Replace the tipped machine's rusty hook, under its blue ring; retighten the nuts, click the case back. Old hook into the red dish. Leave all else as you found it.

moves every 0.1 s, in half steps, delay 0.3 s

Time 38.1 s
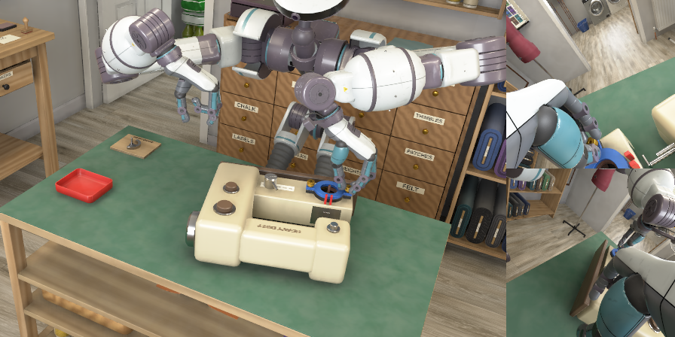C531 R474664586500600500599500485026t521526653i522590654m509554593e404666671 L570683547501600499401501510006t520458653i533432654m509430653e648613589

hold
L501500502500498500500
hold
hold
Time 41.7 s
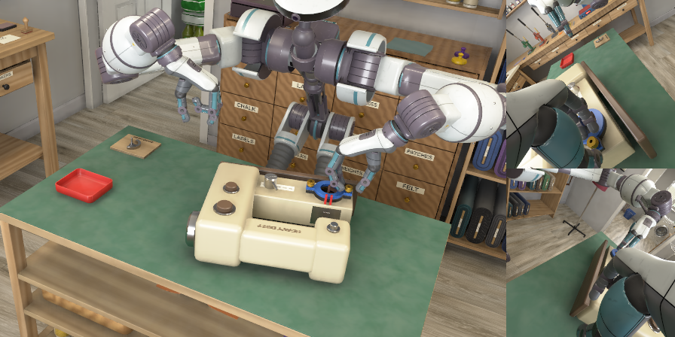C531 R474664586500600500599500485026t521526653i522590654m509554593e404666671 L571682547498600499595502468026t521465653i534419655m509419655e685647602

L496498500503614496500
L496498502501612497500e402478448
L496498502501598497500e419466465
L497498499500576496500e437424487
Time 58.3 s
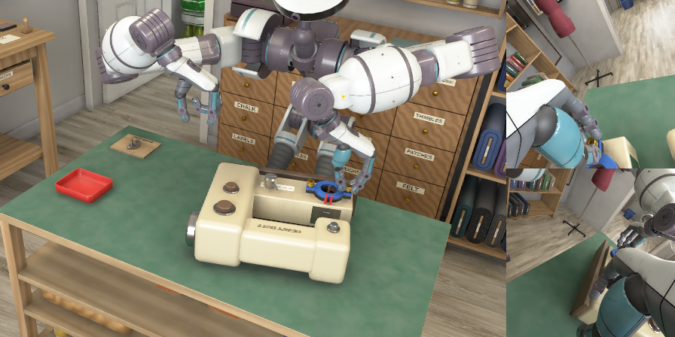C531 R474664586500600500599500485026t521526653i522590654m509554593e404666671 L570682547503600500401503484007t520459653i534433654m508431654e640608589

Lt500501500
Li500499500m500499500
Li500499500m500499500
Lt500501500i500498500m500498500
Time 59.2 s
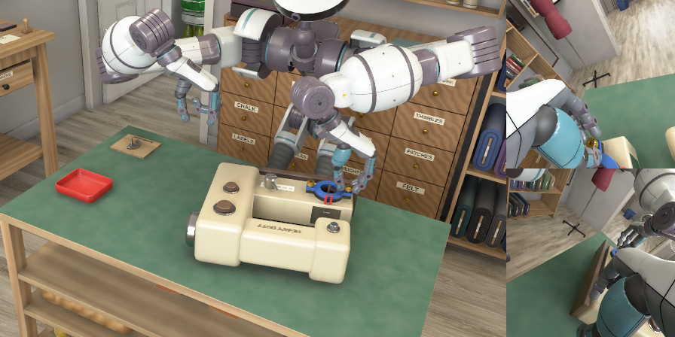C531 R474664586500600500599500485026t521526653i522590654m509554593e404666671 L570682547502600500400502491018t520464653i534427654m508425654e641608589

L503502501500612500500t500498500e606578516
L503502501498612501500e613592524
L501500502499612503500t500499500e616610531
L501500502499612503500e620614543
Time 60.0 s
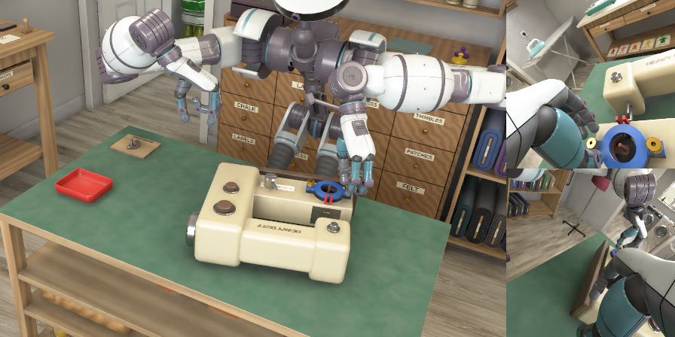C531 R474664586500600500599500485026t521526653i522590654m509554593e404666671 L570682547502600498475502597027t521466653i534419654m509419654e673632596

L502498499500594504500
L502500499503588505500
L501500497503584505500
L501500497502584504500
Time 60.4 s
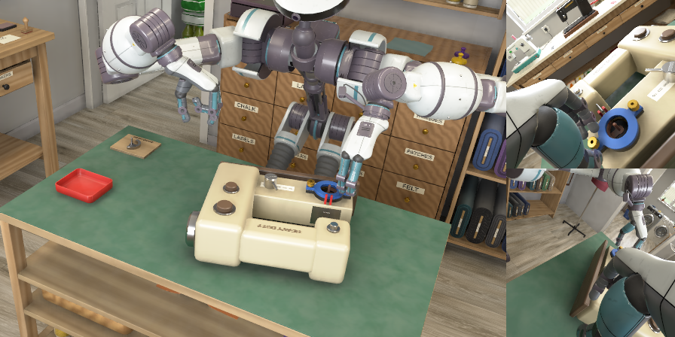C531 R474664586500600500599500485026t521526653i522590654m509554593e404666671 L571682547501600498545501589027t521466653i534419654m509419654e689643608

L499500498502584504500e495500494
L499500498502586504500
L499500498504586503500
L499502498503590501500
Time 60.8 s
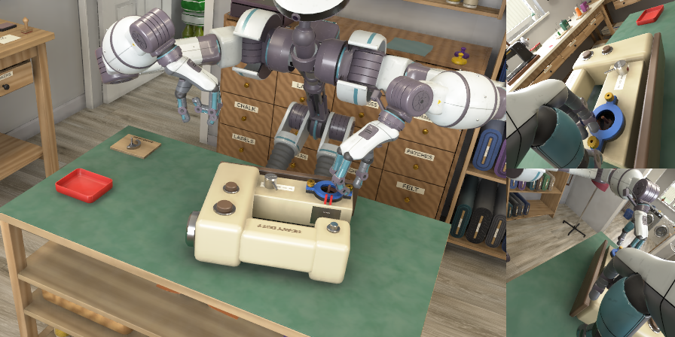C531 R474664586500600500599500485026t521526653i522590654m509554593e404666671 L571682547500600498587501549027t521466653i534419654m509419654e694648611

L499500498503596501500e443490446
L497500499503602501500
L497498499504608498500
L497500499504612498500e401492424
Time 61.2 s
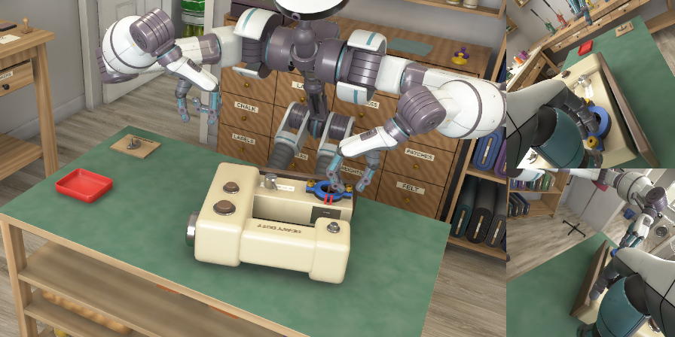C531 R474664586500600500599500485026t521526653i522590654m509554593e404666671 L571682547498600499600502491027t521466653i534419654m509419654e689647606

L497500499504614498500e398482431
L497500499503614496500e398474440
L496498500501612497500
L496498502501602497500e411472457
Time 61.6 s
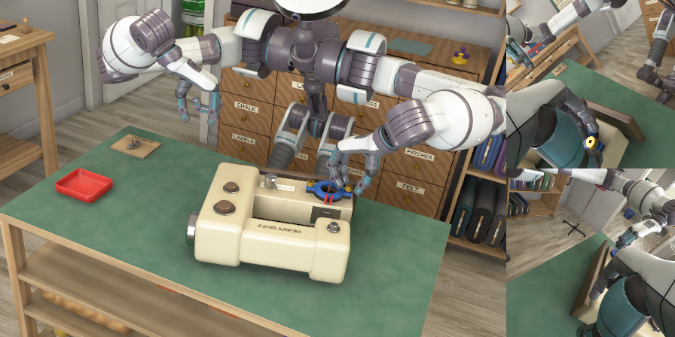C531 R474664586500600500599500485026t521526653i522590654m509554593e404666671 L571682547497600501567502426027t521466653i534419654m509419654e674646593

L496498500500584496500e428436478
L498498501500566496500e442402496
L498496501500558496500e449388510
L501496502501554497500e450400512
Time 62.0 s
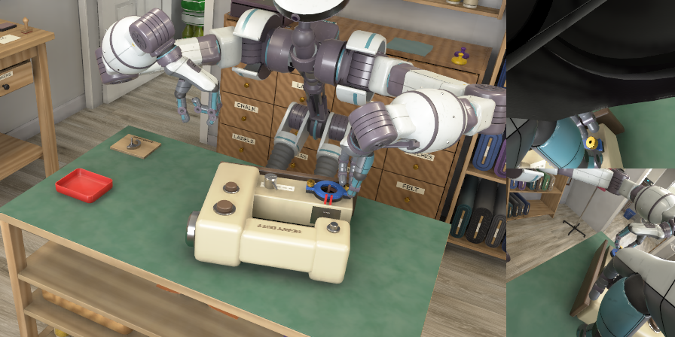C531 R474664586500600500599500485026t521526653i522590654m509554593e404666671 L571682547498600502500502400027t521466653i534419654m509419654e656642583

L500498500499552498500e455416514
L500500500499544498500e464442509
L500500500499528498500
L500500500499512498500e490486503
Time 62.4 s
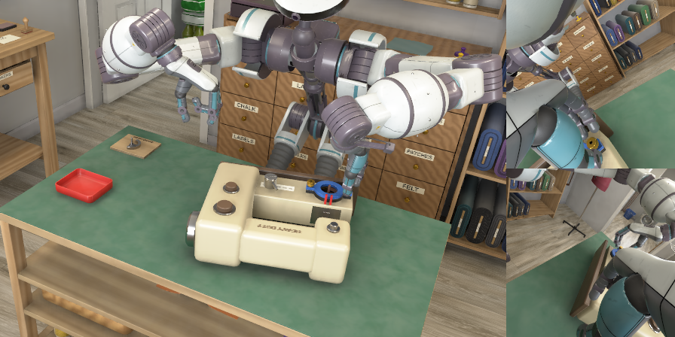C531 R474664586500600500599500485026t521526653i522590654m509554593e404666671 L571682547500600502461502408027t521466653i534419654m509419654e646623584

hold
hold
hold
hold
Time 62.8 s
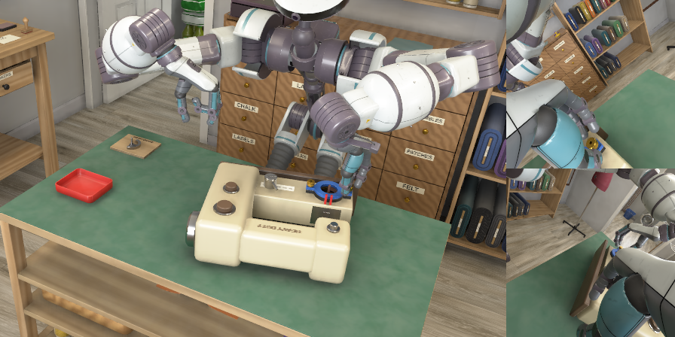C531 R474664586500600500599500485026t521526653i522590654m509554593e404666671 L571682547501600502446502416027t521466653i534419654m509419654e641616585

L500502500t500498500i500501500m500501500
Lt500495500i500504500m500505500
Lt500495500
L500502500t500495500i500505500m500505500
Lt500495500i500505500m500505500
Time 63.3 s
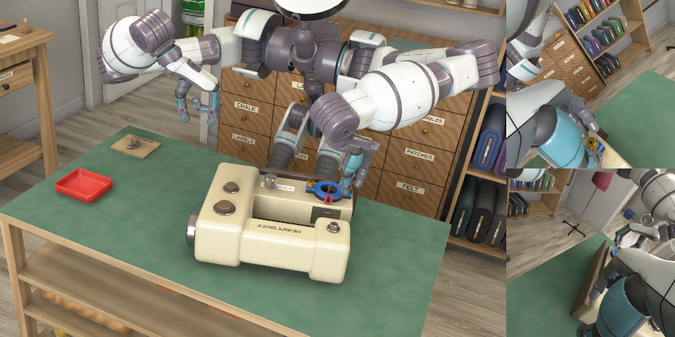C531 R474664586500600500599500485026t521526653i522590654m509554593e404666671 L571682547501600502446502416026t521465653i534419654m509419654e641615585

Lt500501500i500505500m500505500
Lt500501500i500505500m500505500
Li500505500m500505500
Li500505500m499500500
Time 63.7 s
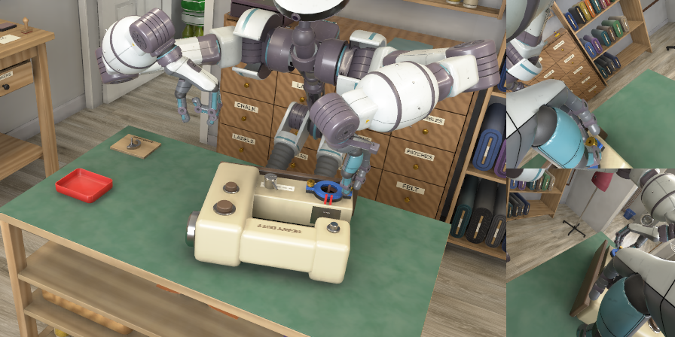C531 R474664586500600500599500485026t521526653i522590654m509554593e404666671 L570683547501600502446502416015t522460654i534425655m509425654e641615585

L500500500500496500500i500505500
L499500498500478500500t500497499i499502500m500502499e513522495
L499500498500454500500t500492498i499502499m500505498
L502502499501424502500t501490498i498504498m500506498e548552498
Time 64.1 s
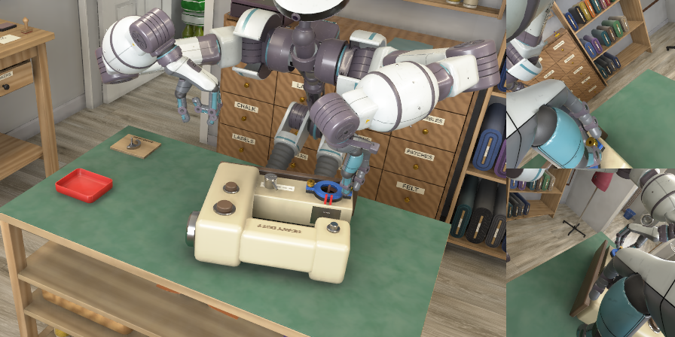C531 R474664586500600500599500485026t521526653i522590654m509554593e404666671 L571682547501600502446502416012t521461654i534431655m509429655e641615585

L502500499501402502500t501490498i499505498m499506498e571562507
L502502499501388502500t501489497i498507497m499507497e589572516
L502502499500384500500t501488496e599572528
L502500499499384503500t501487496i498508497m500508497e607576538
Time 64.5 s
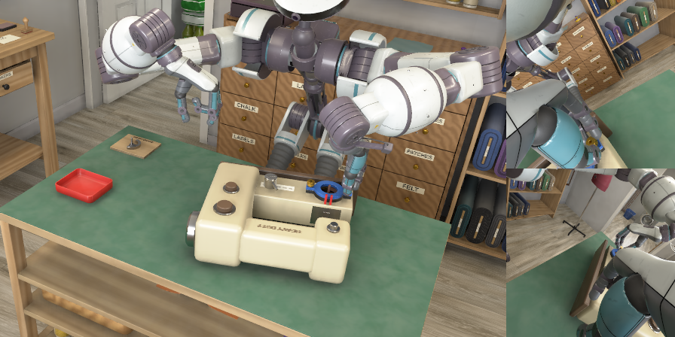C531 R474664586500600500599500485026t521526653i522590654m509554593e404666671 L570682547501600501472502404009t521459653i534431655m509429655e646620585

L502500499499386503500t501486496
L502500499500386504500e606560559
L502500499499386503500t500487496
L502502499497390504500
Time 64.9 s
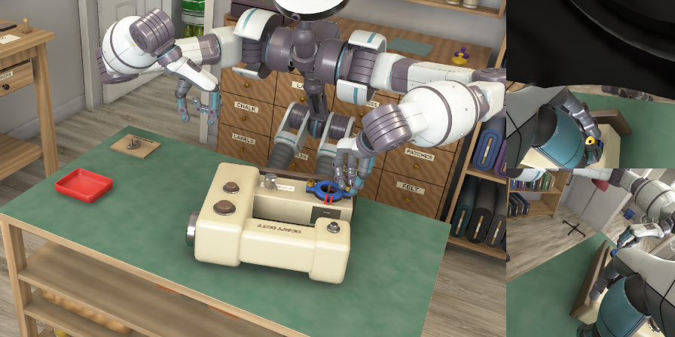C531 R474664586500600500599500485026t521526653i522590654m509554593e404666671 L570682547501600501548501412007t522458653i534431655m509430654e664634589

L502500499497396504500
L502500499497404504500
L502500499497412504500e551504553
L502500499496416502500
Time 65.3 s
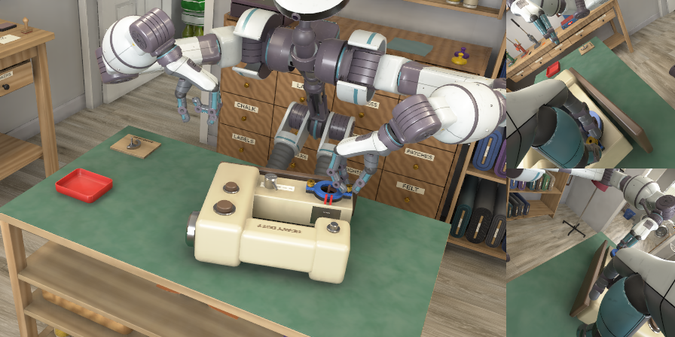C531 R474664586500600500599500485026t521526653i522590654m509554593e404666671 L570682547500600501596500470007t522458653i534431655m509431655e682643601

L500500500498418501500e525522523
L502500499498418501500
L502502499498418501500e501524497
L500500500497416499500
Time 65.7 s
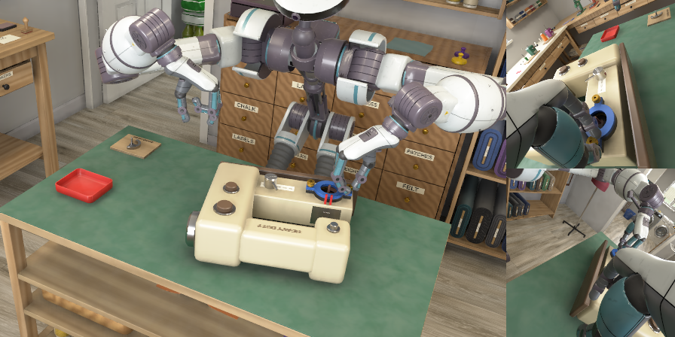C531 R474664586500600500599500485026t521526653i522590654m509554593e404666671 L570682547499600500595501532007t522458653i534431655m509431655e692644610

L500502500497414499500
L499500498497410499500
L499500498499404498500
L499500498498398496500
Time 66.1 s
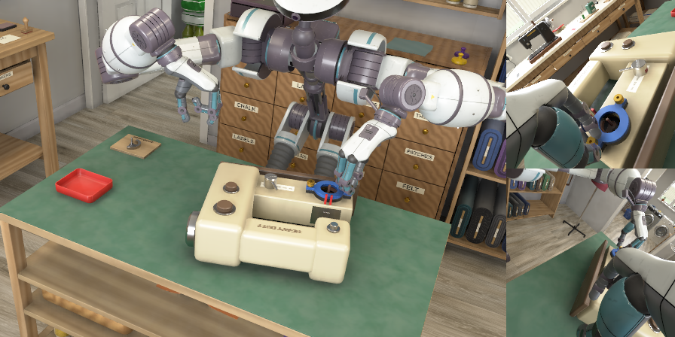C531 R474664586500600500599500485026t521526653i522590654m509554593e404666671 L571682547498600500562501578007t523458653i534431655m509431655e693648611

L499500498500392496500t498486496e405454427
L499500498500396496500
L499500498500412496500
L500500500500440496500
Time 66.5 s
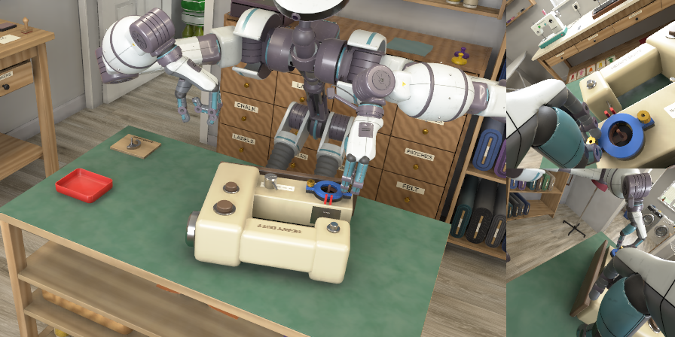C531 R474664586500600500599500485026t521526653i522590654m509554593e404666671 L571682547498600499501501600007t523458653i534431655m509431654e684644602

L500500500500470496500
hold
Li499505498
hold
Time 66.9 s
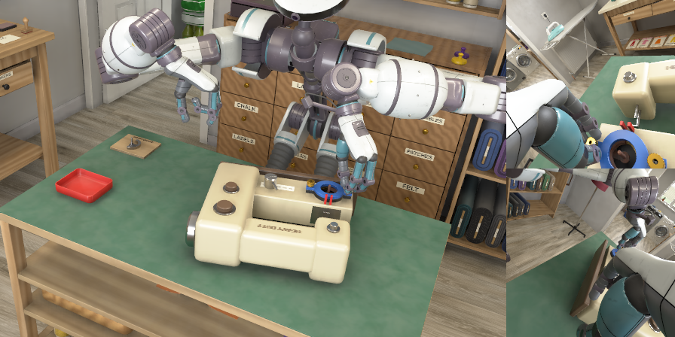C531 R474664586500600500599500485026t521526653i522590654m509554593e404666671 L570682547500600498444502583007t521459653i534432654m509431654e668638591

Lt499487496m499505497
Lt499490497i499504499m500504498
L502496499t499489497
L502494499m500505498
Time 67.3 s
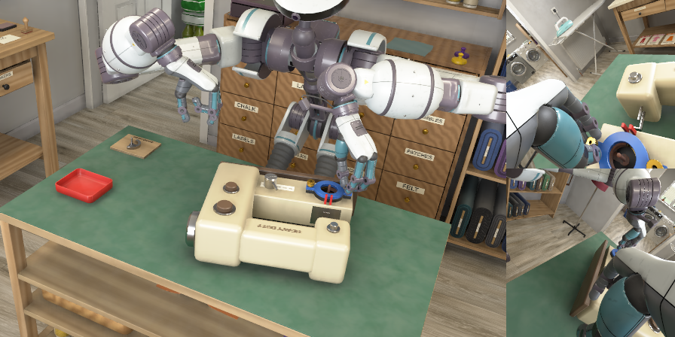C531 R474664586500600500599500485026t521526653i522590654m509554593e404666671 L570682547501600498441502581007t521459653i534432654m509431654e666638590

L500492500i499504498
L500494500t499490497m499505498
Lt499491498i499503499m500504498
Lt499493498i500502499
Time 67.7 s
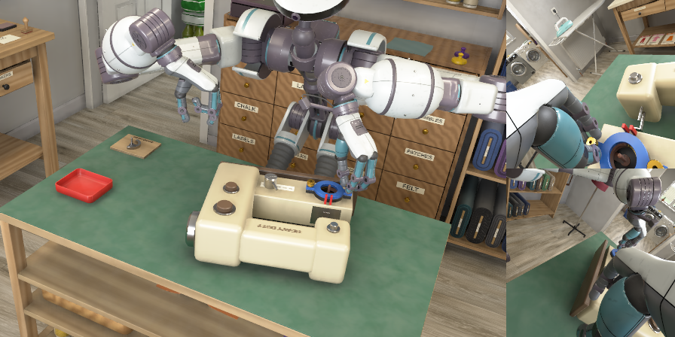C531 R474664586500600500599500485026t521526653i522590654m509554593e404666671 L571681547501600498441502581008t521459653i534432655m509431655e666638590

hold
hold
L498488501m499504498e499486503
L494474501500502500500
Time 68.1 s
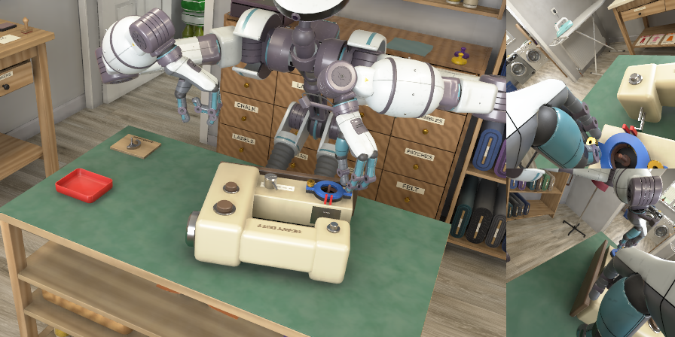C531 R474664586500600500599500485026t521526653i522590654m509554593e404666671 L571681547501600498441502581008t521459653i534431654m509430655e666637590

L475468508500514500500
L452474515500528500500
L422484524500544500500
L403492529500556500500e465486484
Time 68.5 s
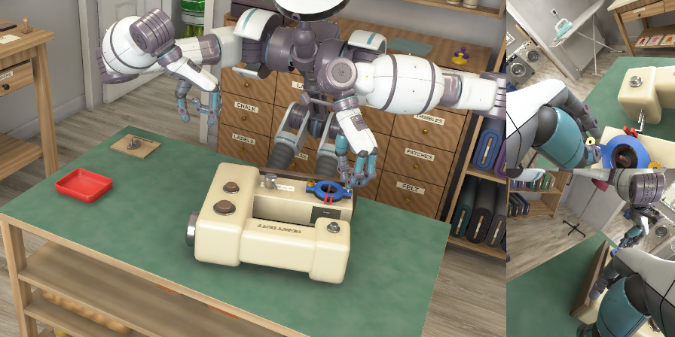C531 R474664586500600500599500485026t521526653i522590654m509554593e404666671 L570678547501600498442502581008t521459653i534431654m509430655e666635590

L391502533500564500500e467490483
L391510533501566502500t499491497i499503499e470496484
L405526530501562502500t500490497i499504499m500505497e477510485
L426538522502552504500
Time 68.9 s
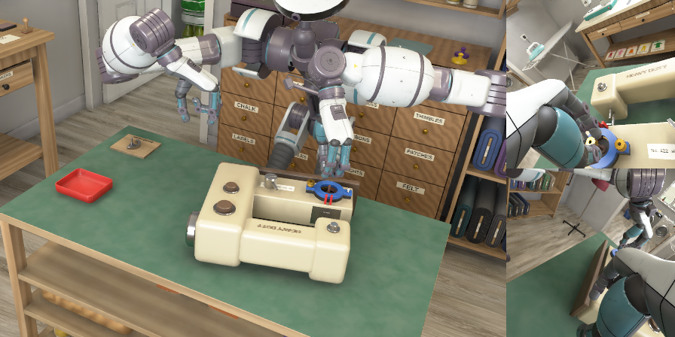C531 R474664586500600500599500485026t521526653i522590654m509554593e404666671 L554675552502600498471503596008t521459653i534431654m508430655e661633588

L455548514502534504500
L480548505500520504500m500506498
L495538503
L500522500t499492498m500505498
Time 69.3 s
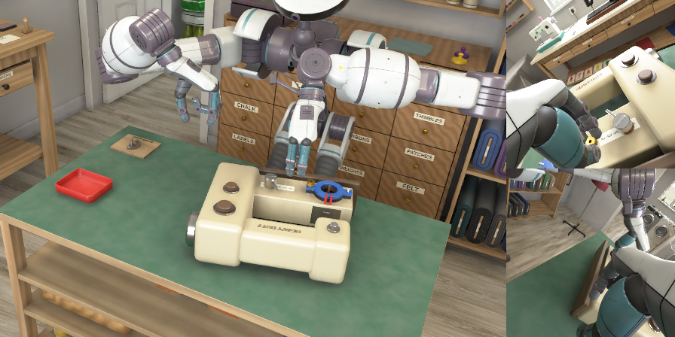C531 R474664586500600500599500485026t521526653i522590654m509554593e404666671 L536680557501600498510502600007t521458653i534431655m509430654e654634584

L500510500t499494499i499503499
hold
hold
Lt500492498
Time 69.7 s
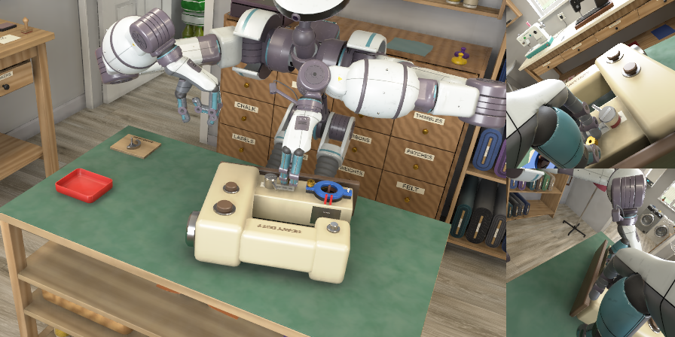C531 R474664586500600500599500485026t521526653i522590654m509554593e404666671 L535687558500600498515502599008t521459653i534431655m509430655e655638584

hold
Lt500496499i499502500m500503499
Lt499500500i500501500m500501500
Lt500501500i500499500m500499500
Lt500501500
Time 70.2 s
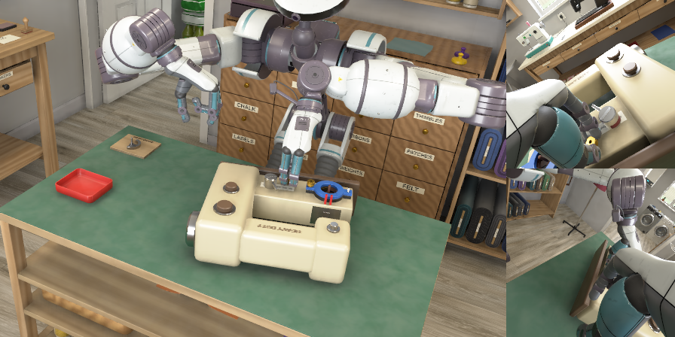C531 R474664586500600500599500485026t521526653i522590654m509554593e404666671 L535687558499600498515502599008t521459653i534431655m509430654e655638584

Lt500502500i500499499m500499499
Li500499500
Lt500506500i500494500m500495500
Lt500511500i500488500m500489500
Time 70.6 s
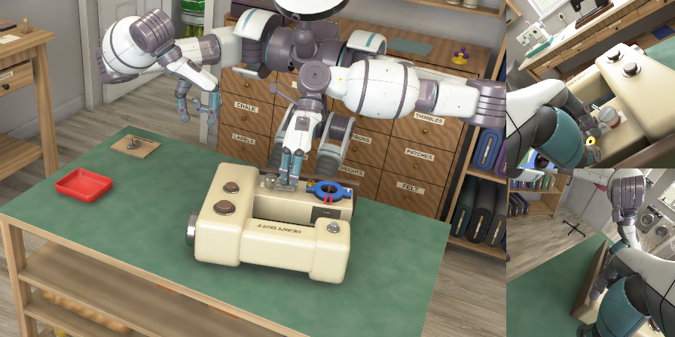C531 R474664586500600500599500485026t521526653i522590654m509554593e404666671 L535687558499600498515502599010t521459653i534430655m509429655e655638584

Lt500514500i499487499m500487500
Lt500512500i499492500m500493500
Lt500502500i499498500
Lt500496500
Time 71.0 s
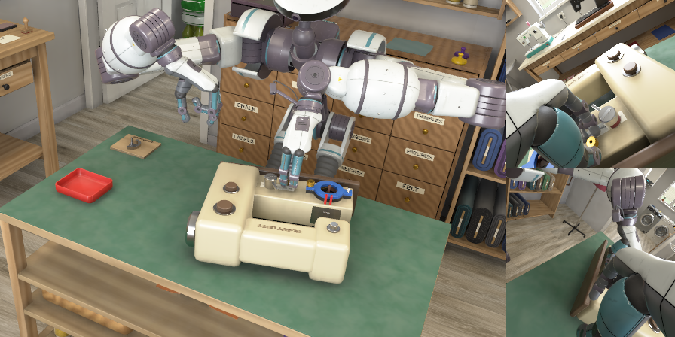C531 R474664586500600500599500485026t521526653i522590654m509554593e404666671 L535687558499600498515502599019t521463653i534424655m509423654e655638584

L500490500t500496500i500499500
L500476500t501494499i500501499m500502499
L500468500500512500500t501491499i500504500m500504499e509484509
L500472500500530500500t500501500i500499500m500499500
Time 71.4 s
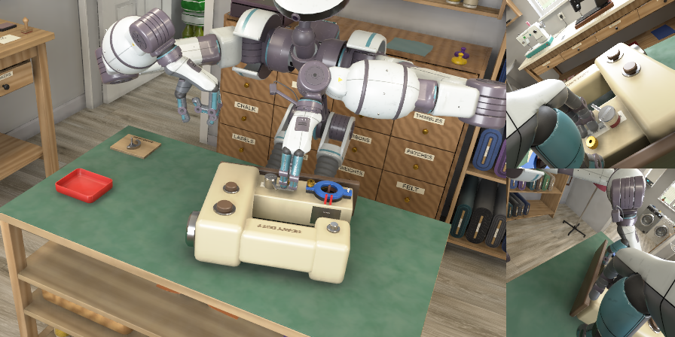C531 R474664586500600500599500485026t521526653i522590654m509554593e404666671 L535687558499600498515502599035t521472653i533417654m509416654e655638584

L504478498500554500500t500499500i500500501m500501500
L505482497502576499500t499503501i500498500m500498501
L507484496501588502500e564530533
L506484495501588502500e555526528
